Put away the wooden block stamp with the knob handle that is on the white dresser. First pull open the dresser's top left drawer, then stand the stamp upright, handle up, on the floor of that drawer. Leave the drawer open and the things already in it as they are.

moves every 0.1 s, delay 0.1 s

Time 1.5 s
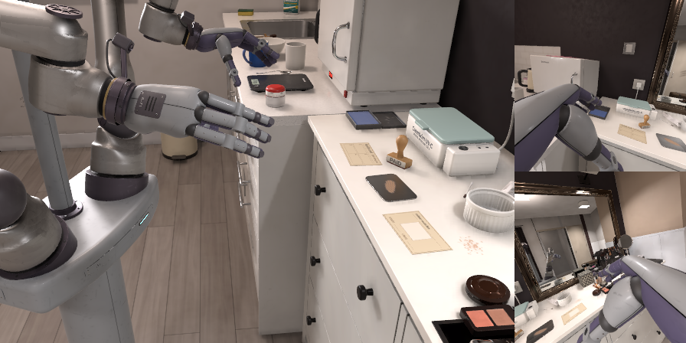C528 R492565409573555540562471427106t516488636i528615637m505616638r482616634 L501575527563569463430529435106t517512636i528385637m506384638r482384634

hold
Lm500501500
Lm500519500r501510502
Lm500542495r504541499
Lm500564476r506569479
Li500501500m500559461r505568459
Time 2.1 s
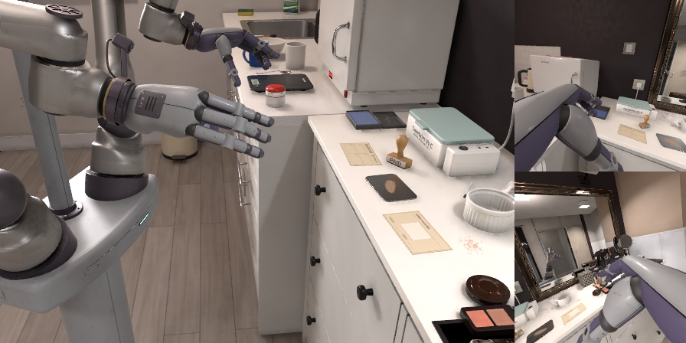C528 R492565409573555540562471427106t516488636i528615637m506616638r482616634 L501575527563569463430529435096t517512636i528385637m505415636r485411636

Lr503541463
hold
Lr500505490
Li500501500r500504492
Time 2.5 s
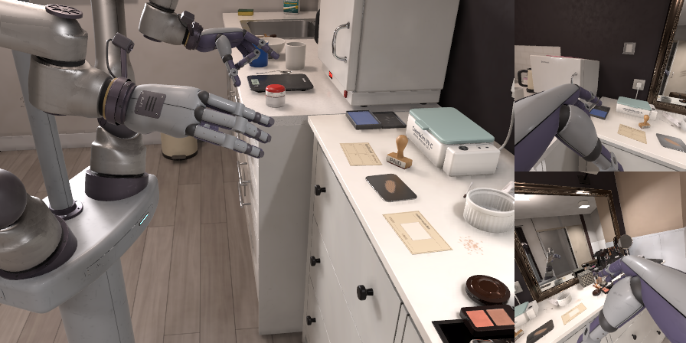C528 R492565409573555540562471427106t516488636i528615637m506616638r482616634 L501575527563569463430529435071t517512636i528386637m506463599r489467595

L503504499500499500500t500494501i499509501
L509510499499497500500t500489501i499514501
L514517498499495501500t500488501i499514501
L517523497498493501500t500488500i499512500r500500499
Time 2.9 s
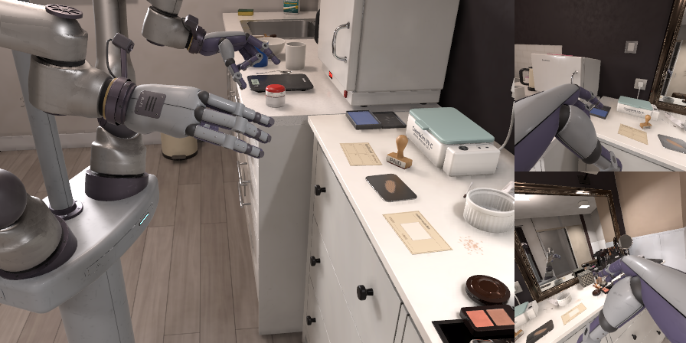C528 R492565409573555540562471427106t516488636i528615637m506616638r482616634 L503578526564568464432528433057t517504637i527397638m505463599r489470589

L519530497498490501500t500489500i499511500
L519534497497487500500t500489500i499510500
L517536497497485501500t500488500i499511500
L517539497497484501500t500489500i500504500
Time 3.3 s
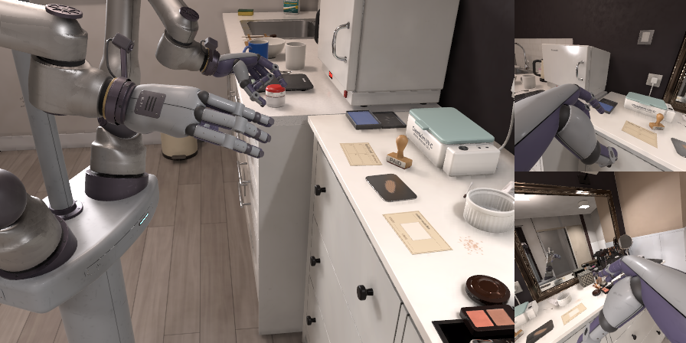C528 R492565409573555540562471427106t516488636i528615637m506616638r482616634 L511591525568568472443525422037t517490637i526411639m505463599r489470588

L516540498496482501500t500491500i500505500
L515538498496482501500t500497500i499507499m500501499r500500499
L513538498496482502500t501485497i498522495m500502495r500501496
L512537498496483502500t500499500i500501500m500500499r500500501
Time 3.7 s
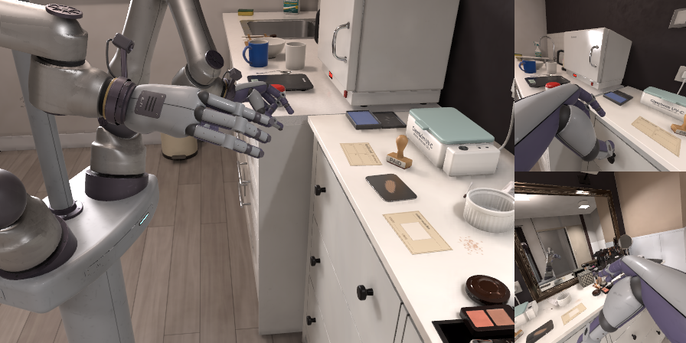C528 R492565409573555540562471427106t516488636i528615637m506616638r482616634 L519610525572568488468518407018t517479637i525424637m505464598r489470587

L512537498496483501500m500499501r500500501
L512538498496482501500
L512540498495482502500
L512541499495483502500
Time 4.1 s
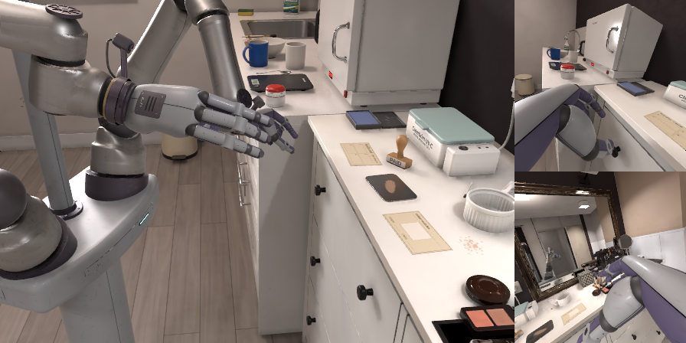C528 R492565409573555540562471427106t516488636i528615637m506616638r482616634 L524624525572569501490512401022t517479637i525419638m505463598r489470588

L512544499496483502500
L512545499496484502500
L511541499497487501500
L509535499497491501500
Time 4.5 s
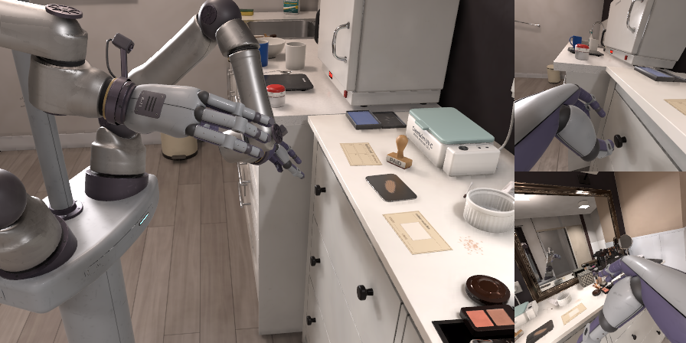C528 R492565409573555540562471427106t516488636i528615637m505616638r482616634 L529643525569571514514506401022t517480637i525419638m505463598r489470588

L506526500498494501500
L504516500499496500500
L503508500
L501503500
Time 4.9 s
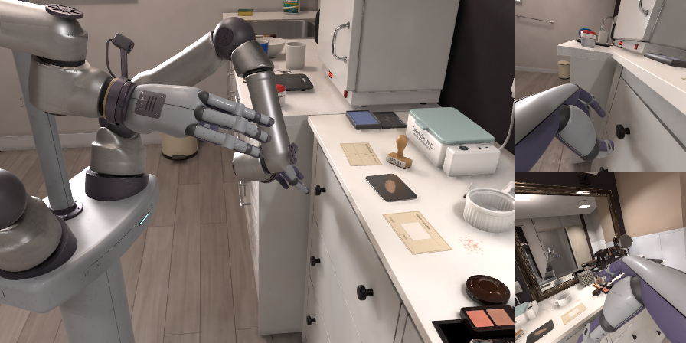C528 R492565409573555540562471427106t516488636i528615637m505616638r482616634 L531654525567572519523504403022t517480637i525419638m505463598r489470588

hold
hold
L501500500t500498500i500501500
L507503501t500496499i500504499m500501500
L515507503t500492499i499508499m500502497r500500497
